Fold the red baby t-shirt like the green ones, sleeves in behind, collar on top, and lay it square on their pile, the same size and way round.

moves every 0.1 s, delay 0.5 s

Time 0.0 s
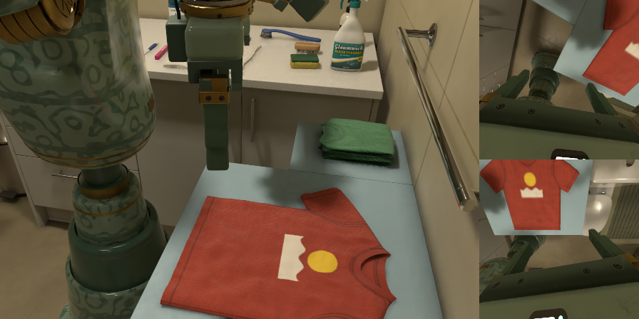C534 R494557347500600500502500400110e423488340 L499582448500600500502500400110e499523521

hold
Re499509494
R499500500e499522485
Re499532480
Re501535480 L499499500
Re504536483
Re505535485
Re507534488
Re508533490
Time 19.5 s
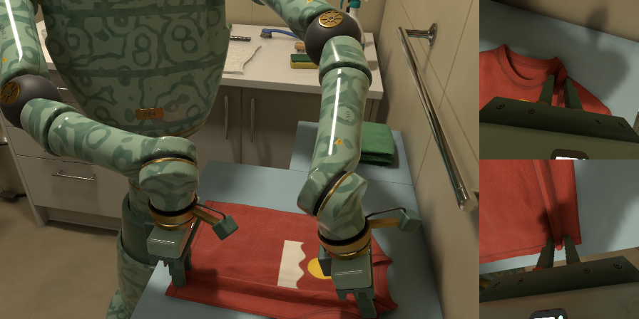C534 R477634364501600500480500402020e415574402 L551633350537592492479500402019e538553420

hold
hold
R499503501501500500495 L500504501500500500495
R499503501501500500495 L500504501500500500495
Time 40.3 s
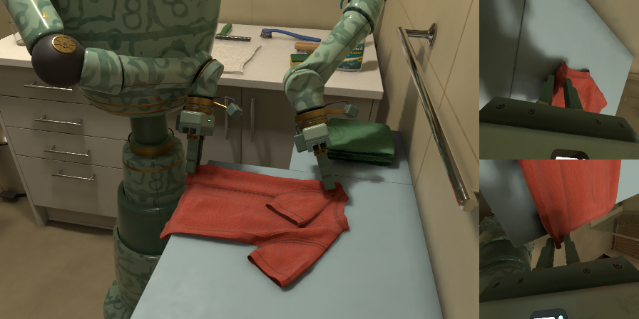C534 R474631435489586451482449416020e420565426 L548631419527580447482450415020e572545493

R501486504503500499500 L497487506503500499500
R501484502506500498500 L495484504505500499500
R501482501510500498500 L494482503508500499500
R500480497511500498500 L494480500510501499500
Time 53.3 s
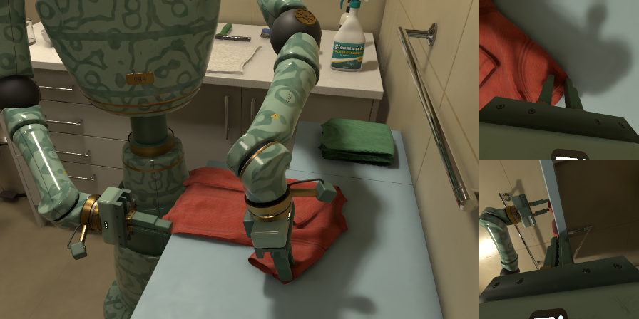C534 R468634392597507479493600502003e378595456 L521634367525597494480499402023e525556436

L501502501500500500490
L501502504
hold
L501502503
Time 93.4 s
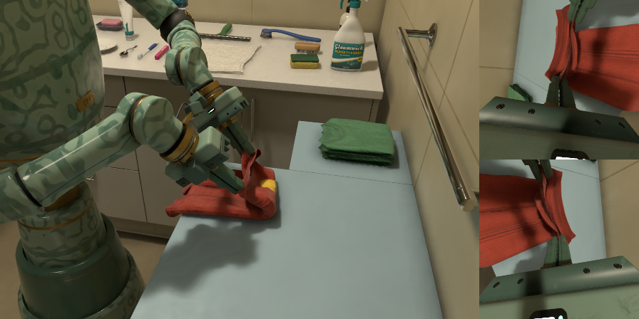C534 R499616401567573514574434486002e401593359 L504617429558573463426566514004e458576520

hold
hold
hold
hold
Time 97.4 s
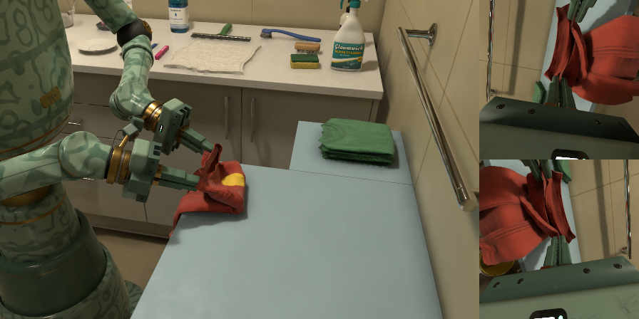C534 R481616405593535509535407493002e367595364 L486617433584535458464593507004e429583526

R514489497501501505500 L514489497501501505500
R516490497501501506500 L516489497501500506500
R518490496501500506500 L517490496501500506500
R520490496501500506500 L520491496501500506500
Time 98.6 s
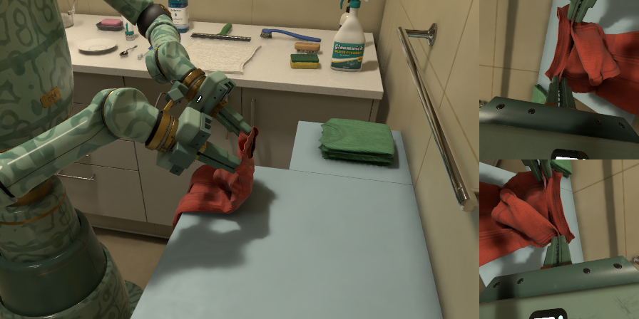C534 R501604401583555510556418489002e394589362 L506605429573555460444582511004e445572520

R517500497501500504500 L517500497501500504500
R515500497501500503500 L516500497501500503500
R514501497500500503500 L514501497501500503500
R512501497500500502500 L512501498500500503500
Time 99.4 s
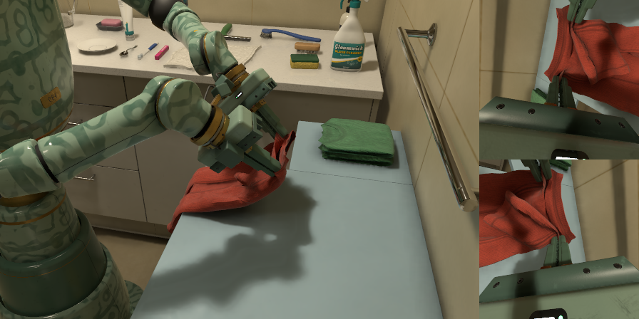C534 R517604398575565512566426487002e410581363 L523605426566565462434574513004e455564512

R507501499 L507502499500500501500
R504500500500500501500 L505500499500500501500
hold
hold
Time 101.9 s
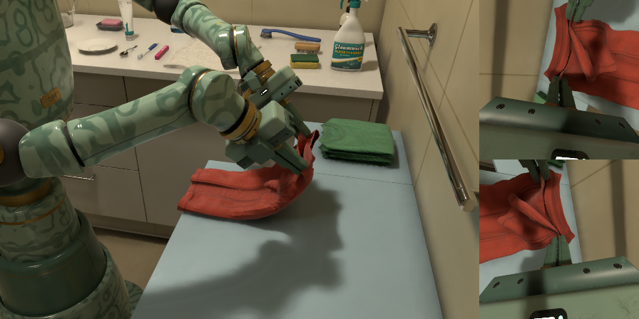C534 R527601396572568512569429487002e419574366 L532603424563568462431571513004e459559506

R489494502500500497500 L490493502499500497500
R484493503499500497500 L484493503499500496500
R480494504499500497500 L479494504499500496500
R478495504499500496500 L478495505499500497500
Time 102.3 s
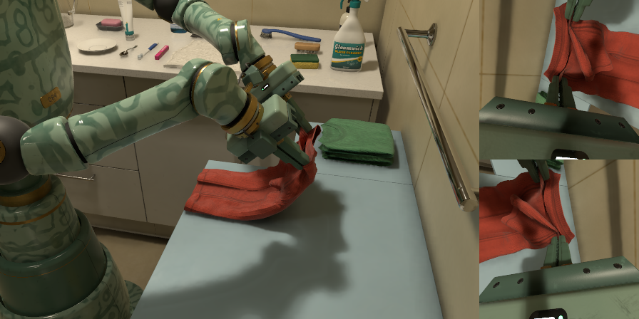C534 R527598396572568512569429487002e420573366 L532600424563568462431571513004e459558506

R478497504500500496500 L478497505499500497500
R479499505499500495500 L479498504500500495500
R480500504499500495500 L479501504499500494500
R480502504499500494500 L480503504499500494500
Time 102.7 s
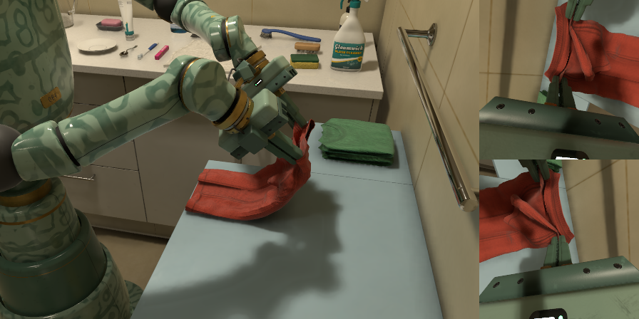C534 R522595397575565512566426487002e415577363 L528597425565565461434574513004e457560511

R481504504499500494500 L481504504499500494500
R482505504499500494500 L482504503499500494500e490509509
R483505504499500494500 L483505503499500494500
R485505503499500494500 L485505503499500495500
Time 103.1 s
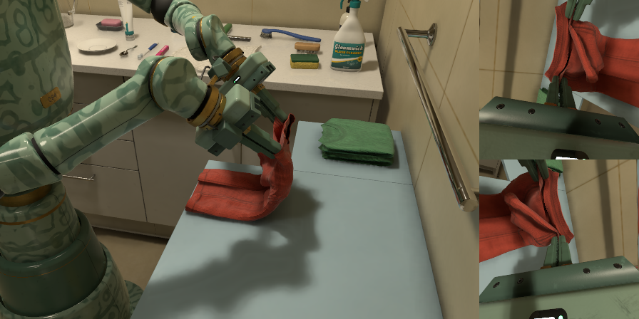C534 R513594399579560511561422488002e407582361 L519596427569560460439578512004e453564517

R486505502499500495500 L486506503499500495500
R487505502499500496500 L488505503499500495500
R488506503499500496500 L488506502499500496500
R490506503499500496500 L490506502499500496500
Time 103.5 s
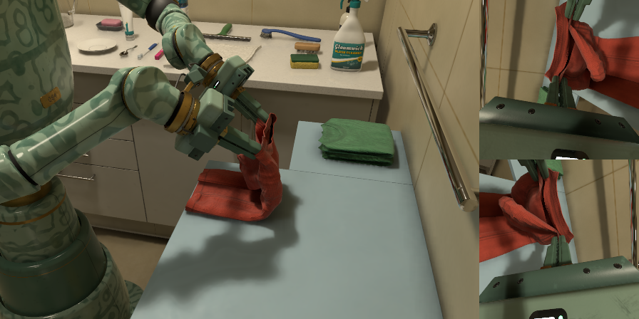C534 R506596400583554511555417489002e400586360 L512598428573554460445583511004e450568520

R491505502499500496500 L491505502499500496500
R492506501499500496500 L492505501499500497500
R493506501499500497500 L493505501499500497500
R494505501500500497500 L493506501500500497500
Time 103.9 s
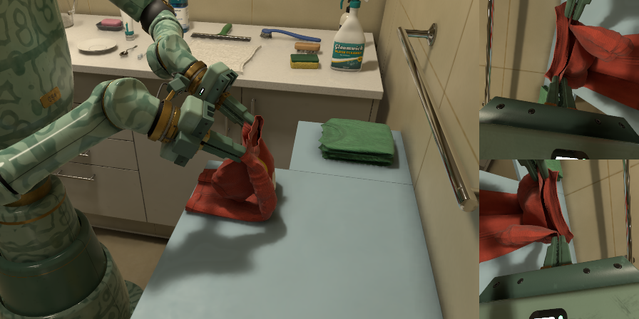C534 R500598401587548510549413490002e391590360 L505600430578548459452587510004e444572523

R494504501500500497500 L494505501500500497500
R494505501 L495505501
R495504501499500498500 L495504501499499498500
L497502501
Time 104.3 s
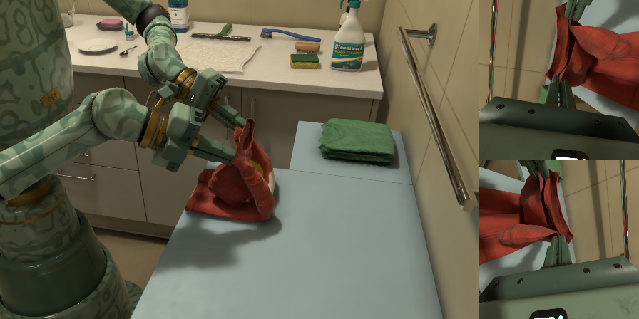C534 R497600402590543509544411491002e387591360 L502602430579544458455589509004e442575524

L499501500500500499500
L500500500
hold
hold
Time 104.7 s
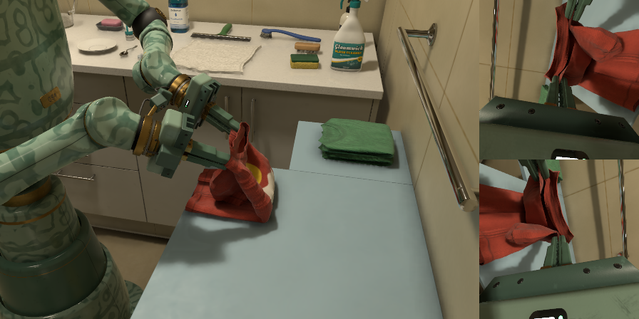C534 R494603403591540509541409492002e383592360 L499605431581541458459591508004e439577524

hold
hold
hold
hold
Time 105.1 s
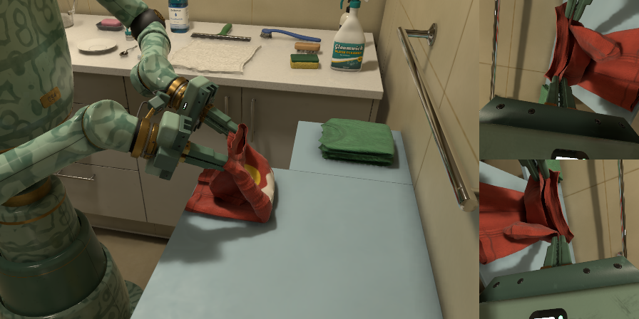C534 R493603403591539509540409492002e382592360 L499606431582539458460591508004e438577524

R499500500
hold
R499500500 L499500500
R497502500500500499500 L497501500500500499500
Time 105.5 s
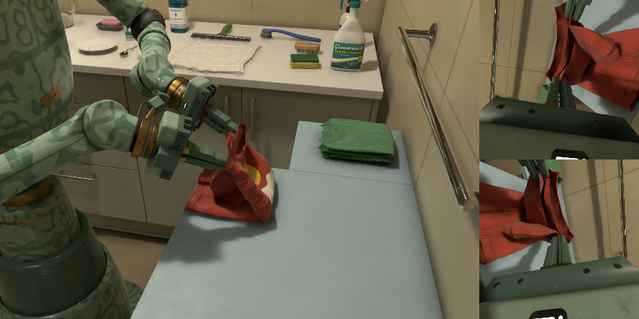C534 R493603403591539509540409492002e382592360 L499606431582539458460591508004e438577524

R495504500500500498500 L496503501
R494505501500500498500 L495504501499500498500
R493505501500500498500 L494504501499500497500
R493506501499500497500 L493505500499500497500
R492507501499500497500 L493507500500499497500
R491509501499500497500 L493508501499499497500
R490510500500500496500 L492510502499500496500
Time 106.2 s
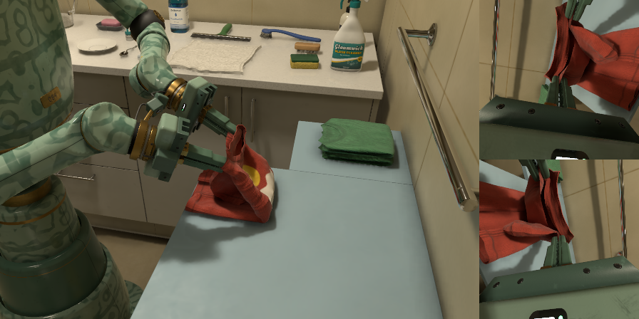C534 R492605403592538509539408492002e380593360 L498607431582539458461592508004e437578525

R490512501500500496500 L492510502499500496500e494504501
R491512502499500496500 L491511501499500496500
R492512502499500496500 L492511501499500496500
R492512501499501495500 L493512502500500496500
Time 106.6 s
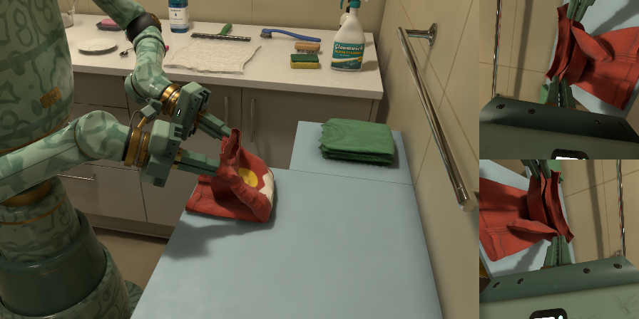C534 R489607403593535509535407493002e375594361 L495609431584535458465593507004e434581524

R492512502499501495500 L494512502500500496500
R494511502499500496500 L495511502499500496500
R495510502500500497500 L496509502499500496500
R496508501500500497500 L496508501499500497500
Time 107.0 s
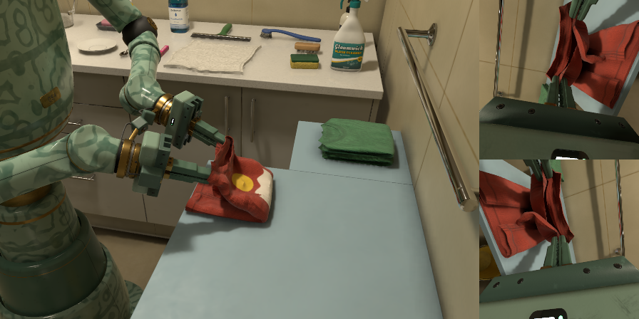C534 R486612404595530509531405494002e371595363 L492613432585530457469595505004e432582525

R496508501499500498500 L497507501500500498500
R497506501499500498500 L498506501500500498500
R497506501500500498500 L499506501500499498500
R498504502 L498505500
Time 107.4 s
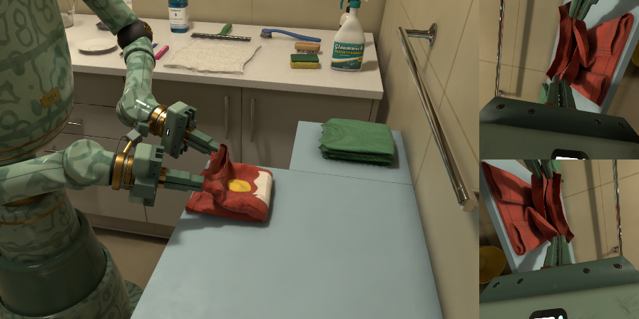C534 R483617405597524508525403495002e365596369 L489618432587525457475597505004e429584524

R499502501
hold
hold
hold
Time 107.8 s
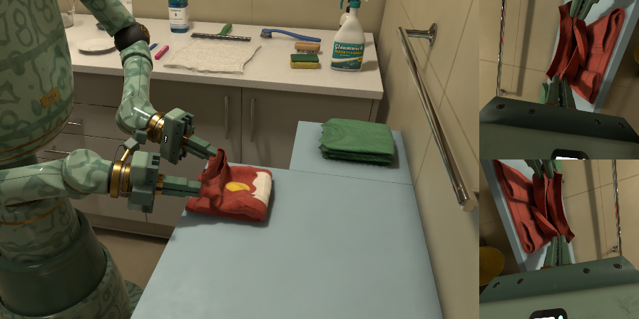C534 R481621405598521508521402496002e361597375 L488622433588521457479598504004e426586523

hold
hold
hold
hold
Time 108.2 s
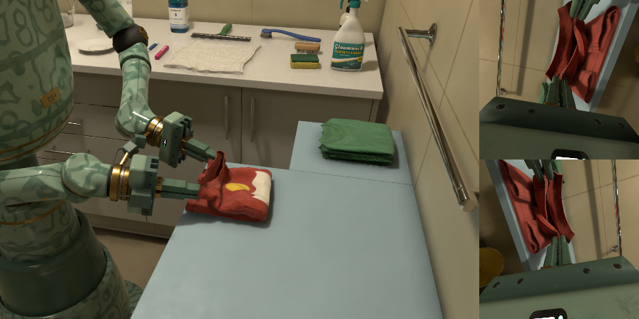C534 R481622405598520508520402495002e361597376 L488622433588521457479598504004e426586523

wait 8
R499499500 L499500501499500499500
R497500500499500499500 L498500501
R496500501 L497500501
R496500501500500499500 L497500501500500499500
R496500501500500499500 L497500501500500498500
R495501501500500498500 L496501501
R493501501500500498500 L494501501499500498500
R493500501499500498500 L494501501499500498500
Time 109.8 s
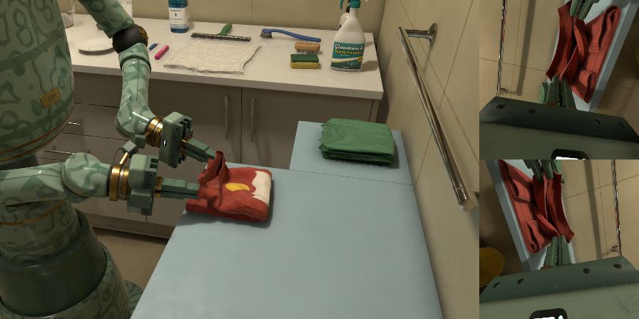C534 R480622406598519508520402496002e359597377 L487623433588520457480598503004e425586523

R492500501499500498500 L494501501500500498500
R492501501499501498500 L494501501500500498500
R492501501500501498500 L493501501499500497500
R492501502500500498500e494499499 L493501502
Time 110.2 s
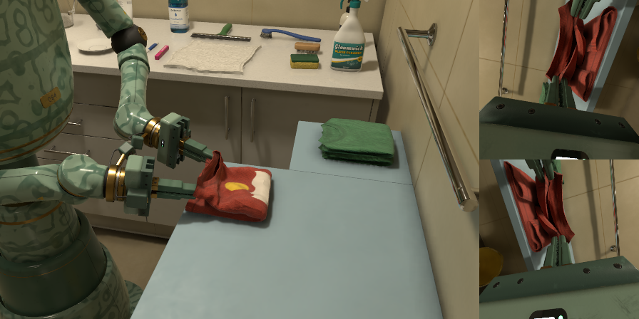C534 R479622406598518508518402496002e358597379 L486623433588518457482598503004e425587523

R492501501499500498500e496499494 L494501502500500498500
R493500501499500498500e497499491 L494501501500500498500
R494500501500500498500e499499490 L495501501500500498500
R494500501500499498500e499499491 L495501501499500498500
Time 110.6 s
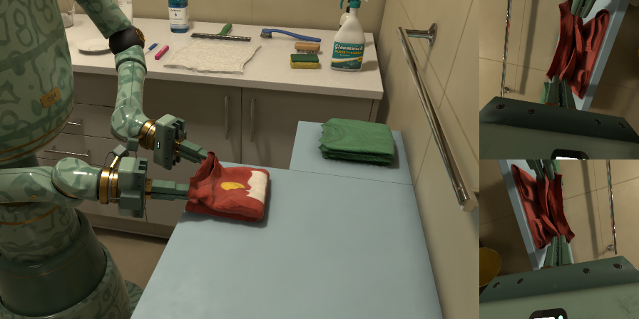C534 R475622406599515507516401497002e354597382 L483623434589515457484599503004e423588523

R495500501e499499493 L496500501
R496500501499500499500 L496500501500500499500
R497500501 L497500501500500499500
R497500500500500499500 L497501500
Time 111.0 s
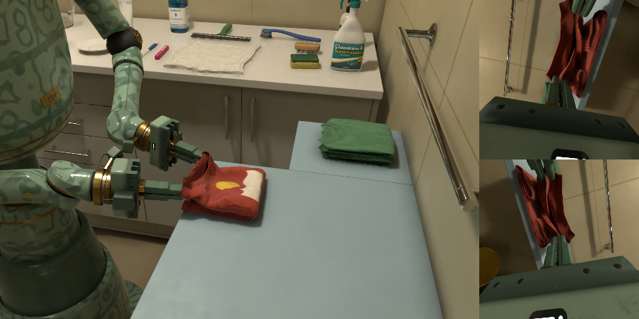C534 R472623407599513507513401498002e352596381 L481624434589512457487599502004e421588523

R498500500
R499500500
hold
L500499501
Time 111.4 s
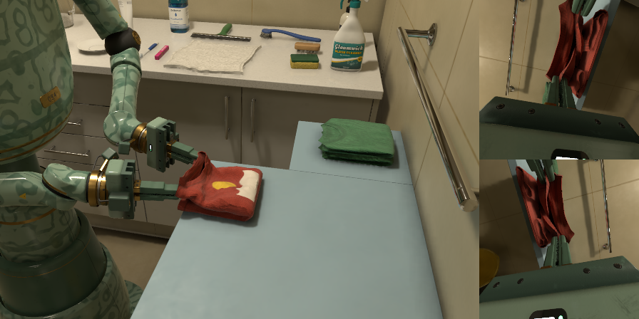C534 R470623407599511507511401498002e351596378 L479624435589510456489599502004e420588524

hold
hold
hold
R499500500 L499500500500500499500
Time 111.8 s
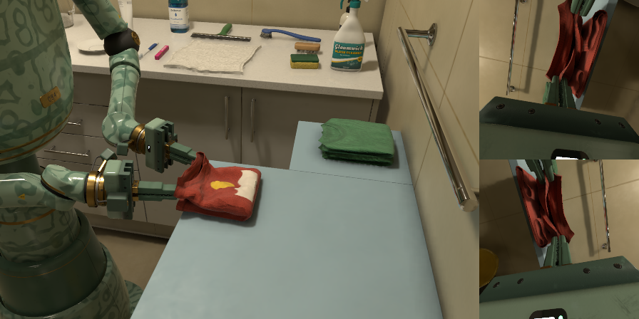C534 R469623407599510507510401498002e351596377 L478625435589510456490599502004e420589523

R498500500500500499500 L498501500
R497501500 L496502500500500499500
R497501500500500498500 L495502501500500498500
R496501501499500498500 L495501501
R496502501499500498500 L495501501500500498500
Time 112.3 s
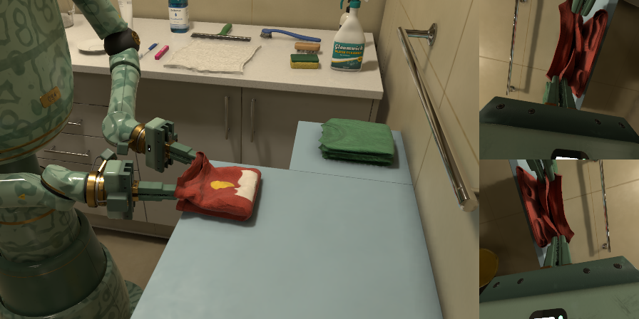C534 R469623407599510508510401498002e351596377 L478624435589510456490599502004e420589524

R497502500 L495501500e501501499
R498501500 L496501500
hold
hold
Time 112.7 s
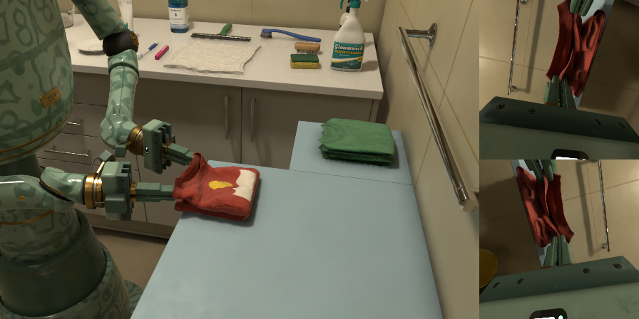C534 R468624408599508508508400498002e351596375 L477625435590508456492600502004e419589523

L500500501
hold
hold
R500499500500501499514 L500499500500500500512
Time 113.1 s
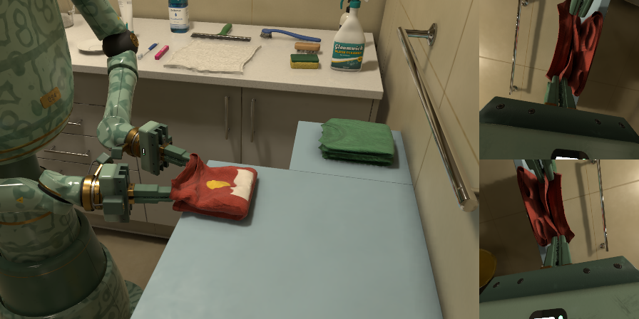C534 R467625408599507508507400499002e351596374 L475626435590507456493600502004e419589523

hold
R499499500500500500500
R499500500
hold
hold
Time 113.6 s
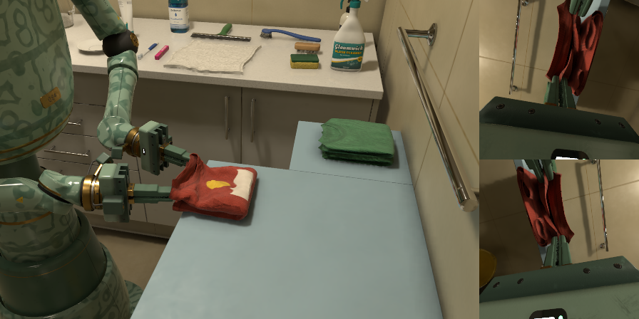C534 R467625408600507507507400499015e352596374 L475626435590507456493600502004e419589523

hold
hold
hold
R499501501 L497501500
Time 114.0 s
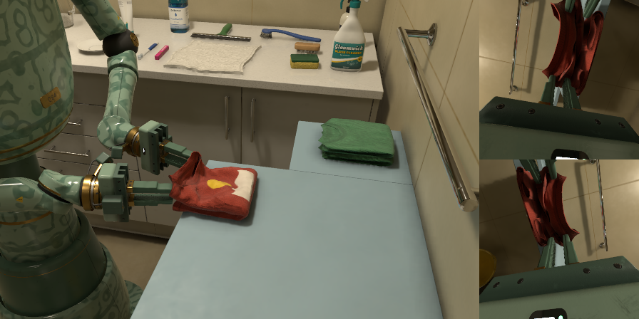C534 R467625408600507507507400499016e351596374 L475626435590507456493600502016e419589523

R497502501 L495502501
R495502501501500501500 L494503501500499501500
R494503502 L493503501
R493503502500500501500 L490503501500500501500
R492504503500500502500 L489504502500500501500
R491505503 L488504503500500502500
R490505503501500503500 L487505503500500503500
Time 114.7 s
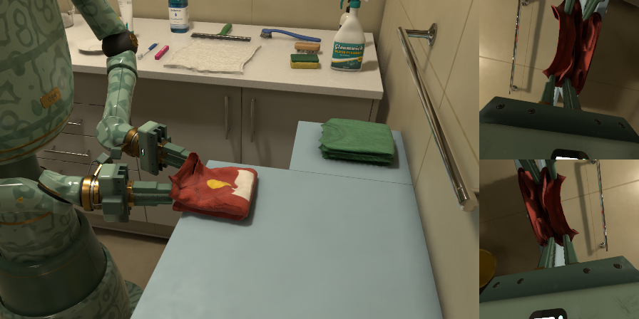C534 R467625408600507507507400499016e351596374 L474626435590507456493600502016e418590524

R489506503501500505500 L487506502501500505500
R489506504501500506500 L488505502501500506500
R490505504501500505500 L488505502501500506500
R491504503501500505500 L489505502501500505500
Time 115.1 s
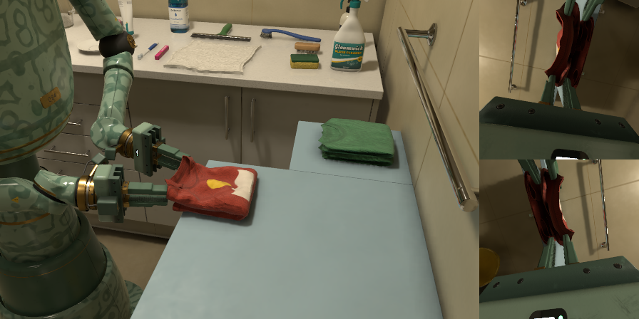C534 R464626409599509507509400498016e349595374 L470628436590508457492600502016e416590524

R492503503501500504500 L491504502501500504500
R494502502501500504500 L493503501501500504500
R495503502 L494502501
R496502502500500502500 L495502501500500502500
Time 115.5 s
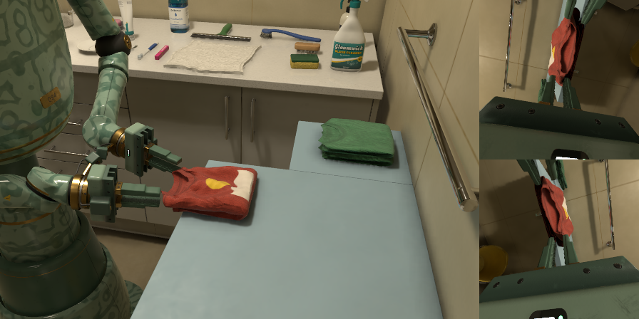C534 R459629410598516507516401497016e343594377 L464630437589515457484599503016e412591526

hold
L499500500
hold
hold
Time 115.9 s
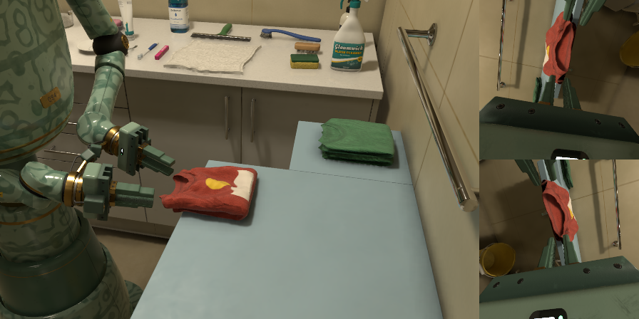C534 R456630411597521508521402496016e340593380 L461632438588521457479598504016e411591527

hold
R499500500500500500540 L500500500500500500540
R500500499500500500540 L500500499500500500540
R500500499500500500540 L501500499500500500540
R501501499500500500534 L502500499500500499524
R502501499500500499500 L502500499
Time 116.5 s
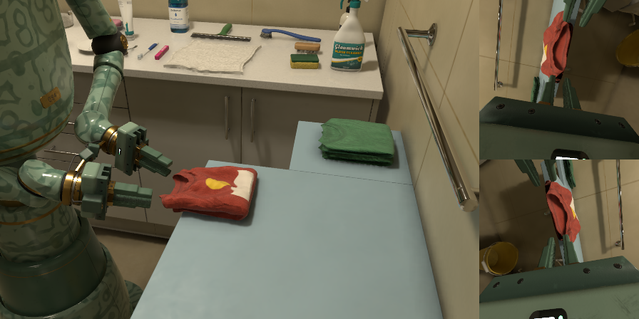C534 R455631412597523508523403496016e339593382 L460632438588523457477597504016e410591528

R503501498 L502500499500501499500
R503501498500500499500 L504500498
R504501499500500499500 L505501498500500499500
R505500499 L505500498500500499500
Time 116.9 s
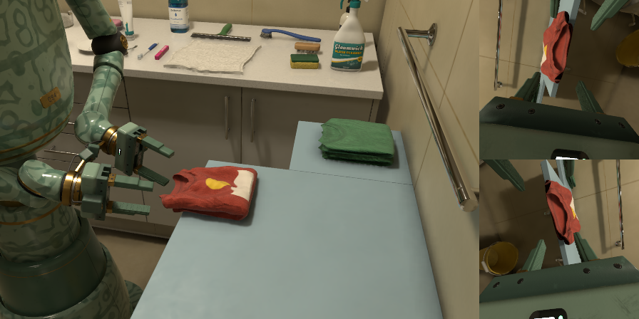C534 R455631412597523508523403496056e339593382 L460632438588523457477597504076e410591527

R505500499500499499500 L505500499500500499500
R505500499 L506500499
R505501499500500500500 L506501498
R506501499 L505500498
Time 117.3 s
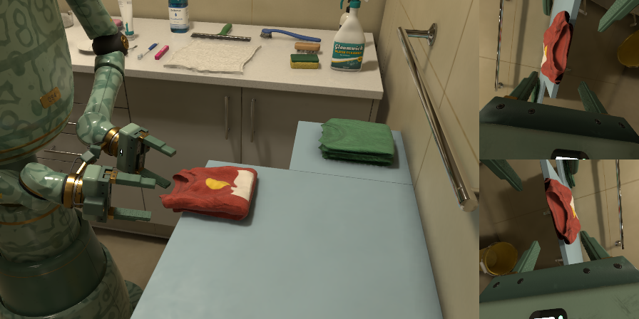C534 R456632411597521508522402496080e341594380 L462633437587521457478598504080e411591526

R506500499 L505500499e506498498
R505499499 L505500499
R505500499 L506500498
R506500499 L506500498
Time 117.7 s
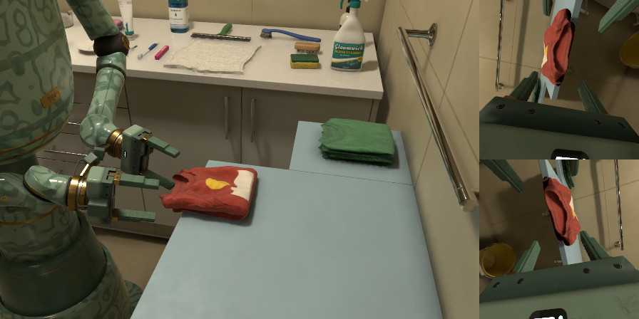C534 R458632411598520508521402496080e343594378 L463633436588520457479598504080e412591526

R506500499 L506500498
R506500499 L505500499
R505500499 L505499499
R505500499 L505499499
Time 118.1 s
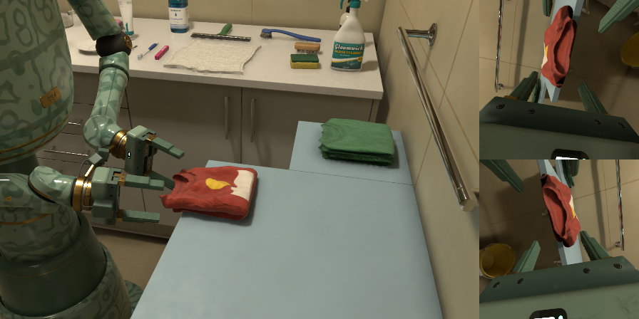C534 R461632410598521508521402496080e345595379 L466633436588520457479598504080e414591525

R506500499 L506500498
R506500499 L506500498
R506500499 L505500499
R506500499 L505500499
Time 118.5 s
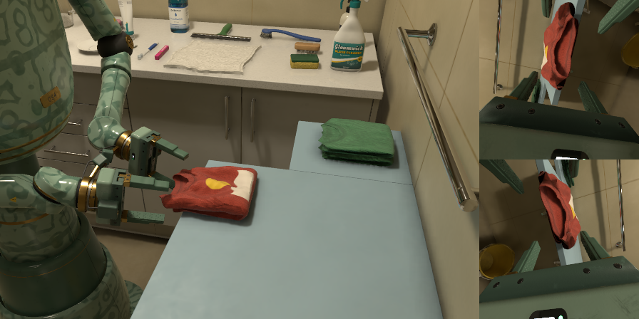C534 R463632410598521508521402496080e347595380 L468633435588520457479598504080e415590524

R506500500 L506500499
R505500500 L506500499
R505499499 L505500499
R506499499 L505499499
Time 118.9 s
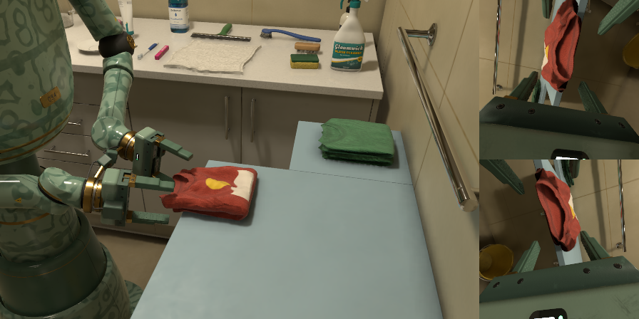C534 R466632409598520508521402496080e349596380 L471633434588520457479598504080e416590523

R505500500 L505499499
R503500500 L503500499
hold
hold
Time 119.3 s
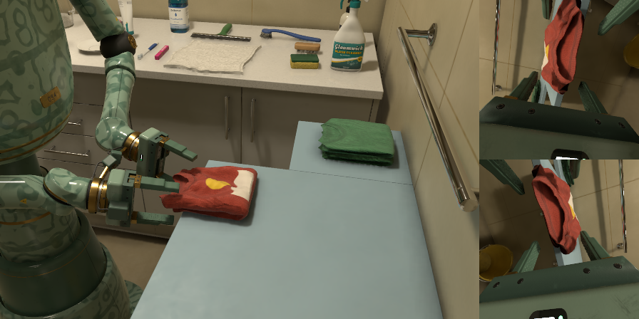C534 R468633409598521508521402496080e351596381 L473633434588520457479598504080e418590522

hold
hold
R500500500500500500460 L500500500500500500460
R500500500500500500460 L500499500500500500460
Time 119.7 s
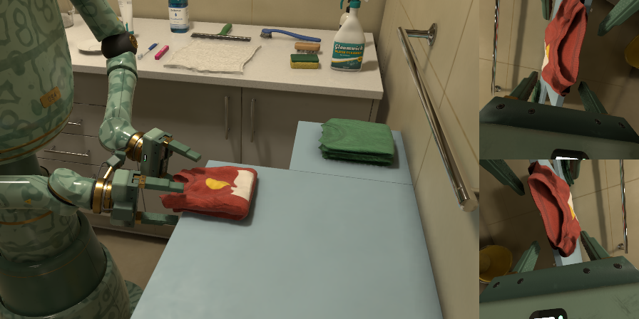C534 R470632409598521508521402496080e353596381 L475633434588520457479598504080e418590522

R500500500500500500460 L500499500500500500460
R499500500500500500460 L500500500500500500460
L500500500
hold
hold
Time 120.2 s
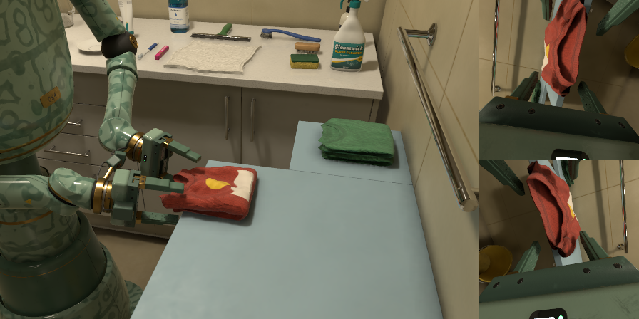C534 R470632409598521508521402496062e353596381 L475633434588520457479598504063e418590521

hold
R500500500
hold
R500498500e497500508 L500497500
